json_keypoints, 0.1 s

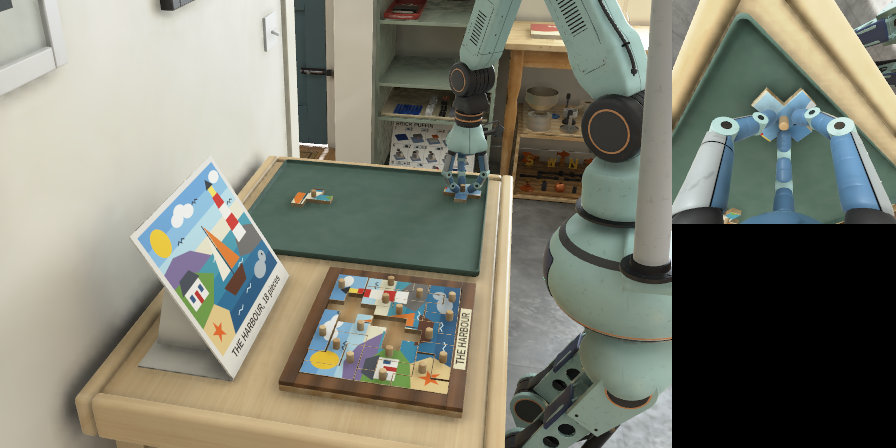R 296 -180 31, 0 0 -100, -36 93 0, 21, tips 0 -19 146, 17 10 147, -16 9 146. Base. Camera 8 1284 729, 33 -81 -48, -93 -38 -1
{"arm": {"points": [296.3, -179.8, 150.5, 303.6, -199.0, 30.5, 288.6, -160.3, 30.6], "thumb": [0.0, -18.5, 146.5], "index": [16.6, 9.6, 146.6], "middle": [-16.1, 9.3, 146.4]}, "base": [0.0, 0.0, 0.000]}

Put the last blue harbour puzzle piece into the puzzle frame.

{"arm": {"points": [296.3, -179.8, 150.7, 302.0, -194.8, 30.6, 290.3, -164.5, 30.7], "thumb": [0.0, -13.5, 146.5], "index": [12.6, 7.6, 146.5], "middle": [-12.1, 7.3, 146.3]}, "base": [0.1, 0.0, 0.000]}
